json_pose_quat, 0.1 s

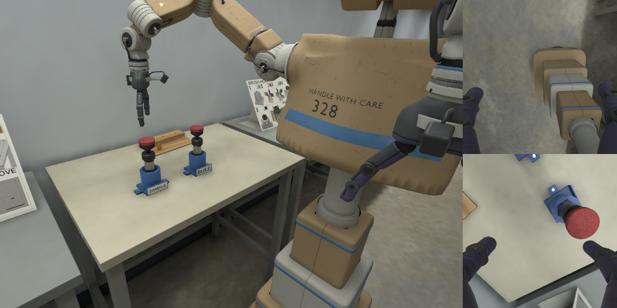R 302 -589 242, 0 1 -100, 61 79 1, 100, tips 0 -58 146, 0 58 147. L 368 178 309, 0 0 -100, 0 -100 0, 126, tips 0 75 146, 0 -74 147. Base. Camera 704 184 506, -66 -61 -43, -69 72 4
{"right": {"position": [0.302, -0.589, 0.242], "rotation": [0.000, 0.325, 0.946, 0.004], "gripper": 0.100, "thumb": [0.000, -0.058, 0.146], "index": [0.000, 0.058, 0.147]}, "left": {"position": [0.368, 0.178, 0.309], "rotation": [0.001, -1.000, 0.000, 0.002], "gripper": 0.126, "thumb": [0.000, 0.075, 0.146], "index": [0.000, -0.074, 0.147]}, "base": [0.000, 0.000, 0.000]}

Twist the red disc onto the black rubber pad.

{"right": {"position": [0.282, -0.626, 0.245], "rotation": [-0.001, 0.325, 0.946, 0.000], "thumb": [0.000, -0.059, 0.146], "index": [0.000, 0.059, 0.147]}}
